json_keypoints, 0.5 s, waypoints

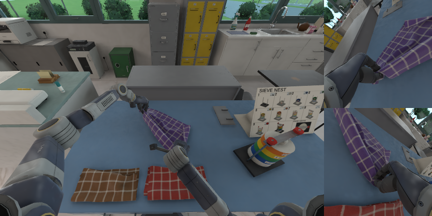R 397 -76 825, 0 0 -100, 93 -37 0, 0, tips 16 45 122, 22 59 126, 4 58 126, -13 51 122, -28 52 109. L 665 122 876, 1 0 -100, -56 83 -1, 0, tips 17 -39 126, 22 -52 126, 7 -51 127, -13 -47 122, -28 -49 109. Base. Head 0 44. Camera 116 1 1440, 72 0 -70, 0 -100 0
{"right": {"points": [397.0, -76.1, 945.1, 387.8, -72.4, 825.1, 406.3, -79.9, 825.1], "thumb": [16.2, 44.7, 121.9], "index": [21.6, 58.9, 126.4], "middle": [4.3, 58.5, 126.0], "ring": [-12.9, 50.6, 121.7], "little": [-27.9, 52.4, 109.4]}, "left": {"points": [664.1, 122.0, 995.7, 659.3, 129.9, 875.6, 670.5, 113.4, 875.7], "thumb": [17.0, -39.4, 125.6], "index": [21.8, -52.2, 126.2], "middle": [7.4, -51.4, 126.9], "ring": [-12.7, -47.0, 122.1], "little": [-28.0, -49.2, 109.3]}, "base": [0.0, 0.0, 0.000], "head": [0.001, 0.769]}

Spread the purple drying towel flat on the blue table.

{"right": {"thumb": [20.6, 74.5, 104.7], "index": [19.9, 35.0, 115.3], "middle": [4.3, 46.6, 119.7], "ring": [-12.8, 50.5, 121.7], "little": [-27.8, 52.4, 109.4]}, "left": {"points": [647.0, 158.5, 998.7, 640.5, 166.1, 878.7, 653.5, 150.7, 878.7], "thumb": [20.3, -81.9, 101.7], "index": [18.5, -28.7, 114.3], "middle": [4.6, -37.8, 119.9], "little": [-27.9, -49.2, 109.3]}}
